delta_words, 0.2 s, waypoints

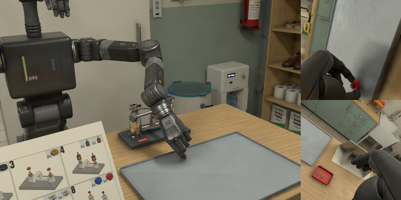R -282 62 1001, 0 100 0, 47 0 -88, 96, tips 15 -12 123, 21 106 124, 4 106 125, -13 107 122, -28 104 102. L 90 530 916, 48 88 4, -8 0 100, 7, tips 15 -31 124, 15 -62 125, 6 -44 68, -10 -40 60, -21 -39 54. Camera 1402, -1 34 94, 100 4 0

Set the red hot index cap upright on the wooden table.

R right 0 tipaway 0 L up 14 cw 1 close 7t501495499i501505499m500500498r500499498l500499498
